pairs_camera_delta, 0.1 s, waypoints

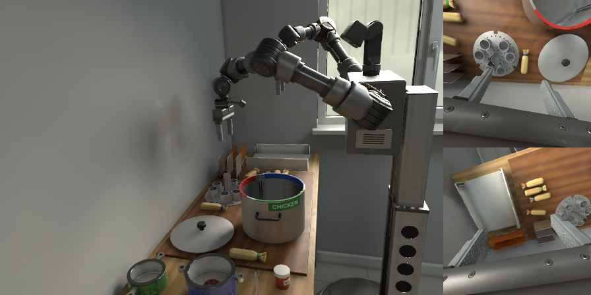R 309 -300 1606, 9 95 31, -34 32 -89, 110. L 16 -53 1313, 9 95 30, -46 31 -83, 82. Base. Camera 709, -9 -95 -31

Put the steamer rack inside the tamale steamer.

R: position x=+0 y=+1 z=+0 | L: position x=+5 y=+33 z=+41 rotation rx=+0.8 ry=+8.5 rz=+2.8 grip=-37 | base forward=+0 left=+0 turn_left=+0.0
